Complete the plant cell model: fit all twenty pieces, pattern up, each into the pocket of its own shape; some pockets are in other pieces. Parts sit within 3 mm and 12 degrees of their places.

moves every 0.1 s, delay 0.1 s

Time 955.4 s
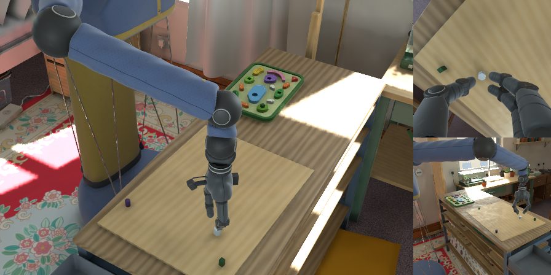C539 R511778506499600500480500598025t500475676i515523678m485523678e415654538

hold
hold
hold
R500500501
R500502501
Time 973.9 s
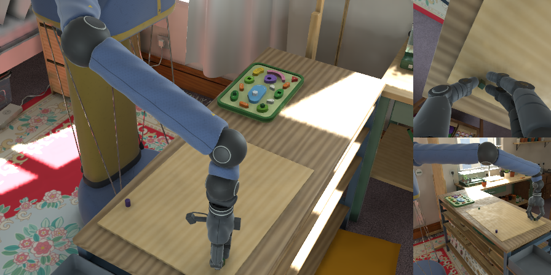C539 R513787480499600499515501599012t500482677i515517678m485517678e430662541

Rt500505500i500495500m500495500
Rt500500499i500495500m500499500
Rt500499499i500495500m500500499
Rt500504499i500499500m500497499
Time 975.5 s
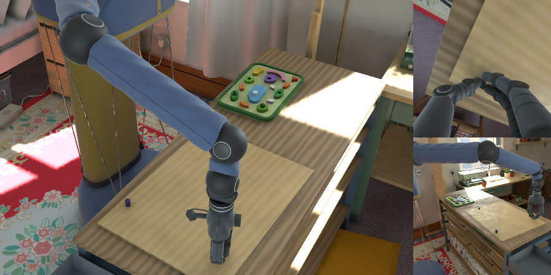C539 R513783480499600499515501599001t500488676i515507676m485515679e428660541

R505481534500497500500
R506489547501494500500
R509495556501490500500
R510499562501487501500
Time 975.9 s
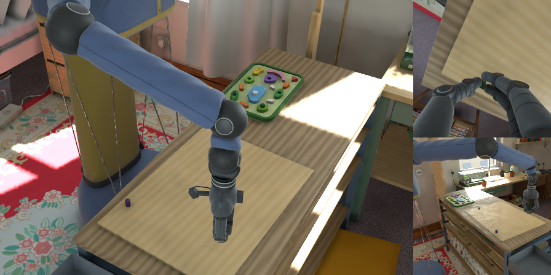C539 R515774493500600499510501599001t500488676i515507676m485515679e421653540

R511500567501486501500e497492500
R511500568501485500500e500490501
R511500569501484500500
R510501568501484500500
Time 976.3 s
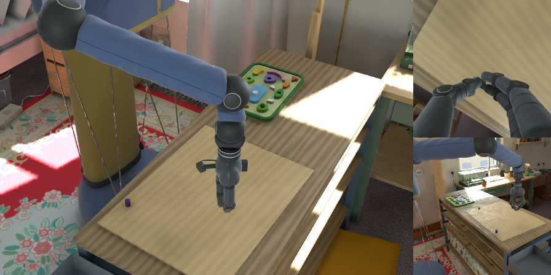C539 R518774520500600499490501599000t500488676i515507676m485515679e418649539

R511500568501484500500
R511501568501484501500e518493504
R512501568501484501500e522494505
R512501567501484500500e521496505
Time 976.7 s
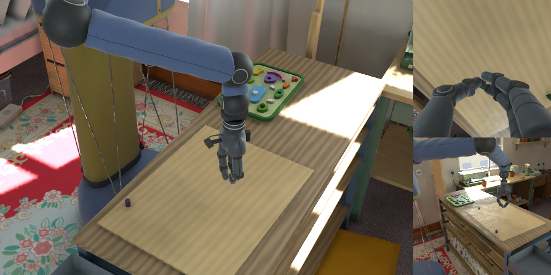C539 R522774549500600498467501594000t500488676i515507676m485515679e423648540

R511501568501484500500e523495506
R510500568501484500500e527494508
R511500570501484501500e533497510
R511501568501484501500e534497511
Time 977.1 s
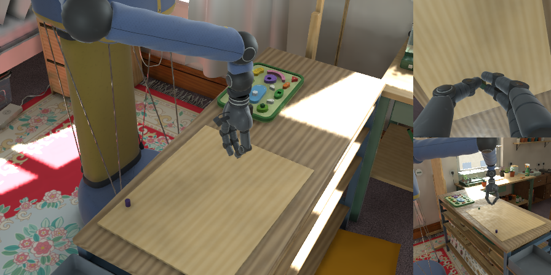C539 R526774578500600499445501584000t500488676i515507676m485515679e434647543

R512501569501484500500e536496513
R511501569501484500500e539496516
R510500568501484500500e541497519
R510501568501484500500e542498521
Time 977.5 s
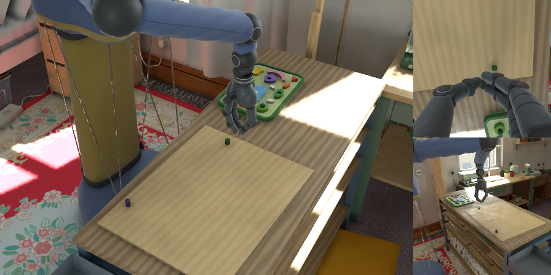C539 R531774606500600499427501569000t500488676i515507676m485515679e451646550

R511501569501484500500e544498524
R511500569501484500500e545498527
R511501569500484500500e546498530
R510501567500484500500e545497533
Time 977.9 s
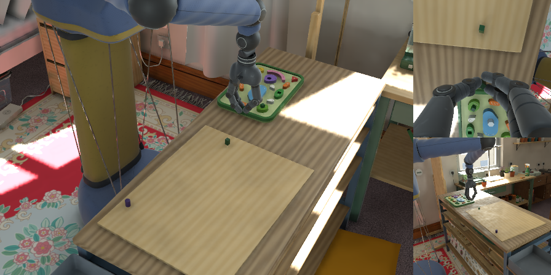C539 R535774635500600499413500549000t500488676i515507676m485515679e471647561

R510501567501484500500e544498536
R511500566501485500500e542498537
R510500562500486500500e540498539
R508501557500488500500e535499537
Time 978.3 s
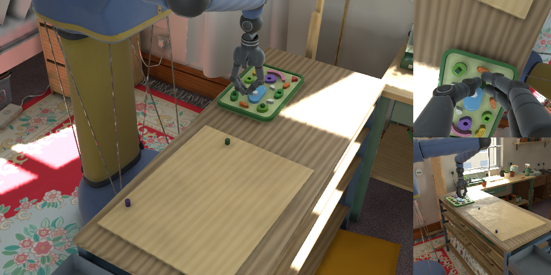C539 R539774664500600499404500528000t500488676i515507676m485515679e492647578

R507501551501490500500t500504499m500491497e528498533
R507501546501493500500
R506502540500495500500
R505503535
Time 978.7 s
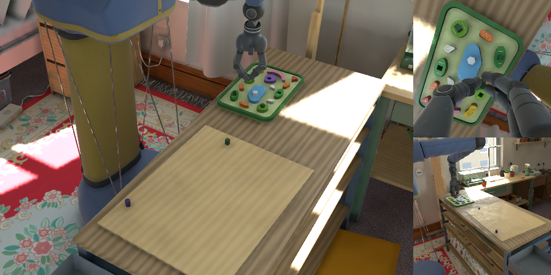C539 R542774686499600499401500513001t500488677i515507676m485514679e506648594

R504505529501499499500
R503507520501499499500
R502509511
R500508505
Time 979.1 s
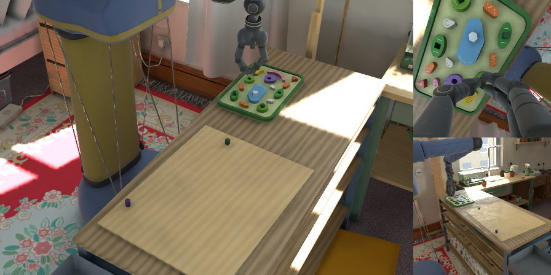C539 R544776698500600500400500510001t500487677i515507676m485514679e513651603

R500505501
R500503500
hold
hold
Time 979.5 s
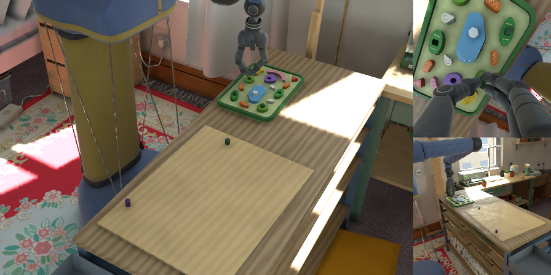C539 R544778698500600500400500510001t500487677i515507676m485514679e513653604

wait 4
R499502501
hold
R500501501
hold
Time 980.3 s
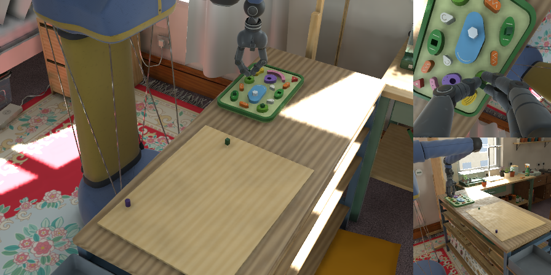C539 R544779698500600500400500510001t500487677i515507676m485514679e513653604

hold
R499503501
R499505501499499500500
R500507501
R500507501500499500500
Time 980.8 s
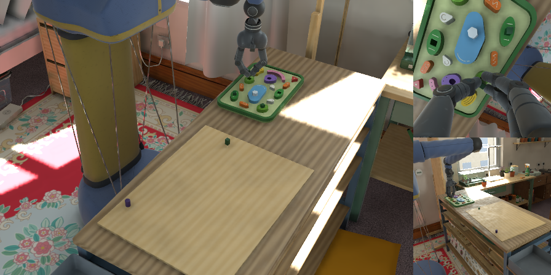C539 R543779698500600500400500509001t500487677i515507676m485514679e513653604

R499507501500499501500
R499506501500499500500
R500505502
R500504501
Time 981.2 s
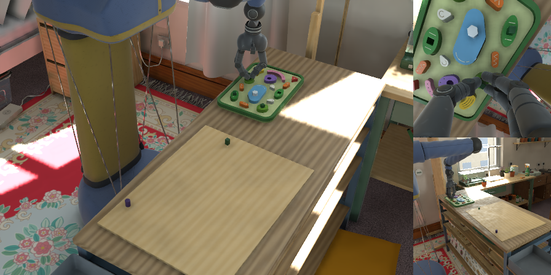C539 R543782698500600500400500508001t500487677i515507676m485514679e514655605

R500504501
R500505501
R500505502
R500501501
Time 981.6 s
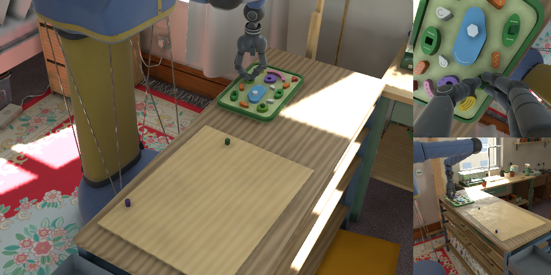C539 R544784698500600500400500508001t500487677i515507676m485514679e514656604

hold
hold
R499501502
hold
hold
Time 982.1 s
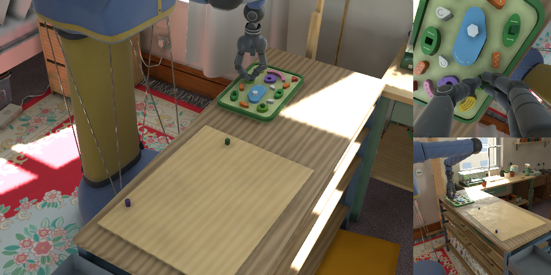C539 R544783698500600500400500508001t500487677i515507676m485514679e514656604

Rm500493497
Rt500502499m500496499
Rt500499500m500501500
Rt500498500i500502500m500502500
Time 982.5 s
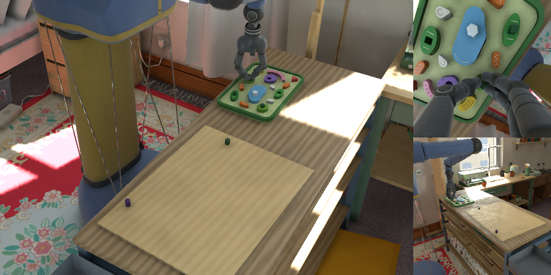C539 R543783698500600500400500508001t500487677i515507676m485515679e514656604

Rt500497500i500504500m500503500
Rt500496500i500505500m500504500
Rt500490500i500510501m500508500
Rt500489499i500510501m500509499
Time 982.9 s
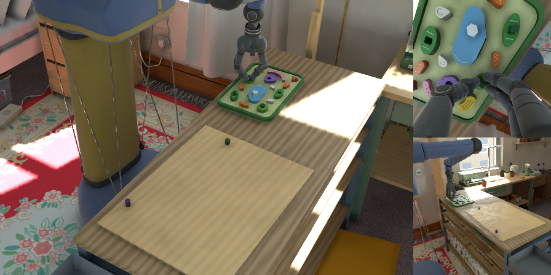C539 R543783698500600500400500508008t500484677i515511676m485518679e514656604

Rt500493499i500508501m500508499
Rt500499500i500505501m500501500
Rm500497500
R500500501
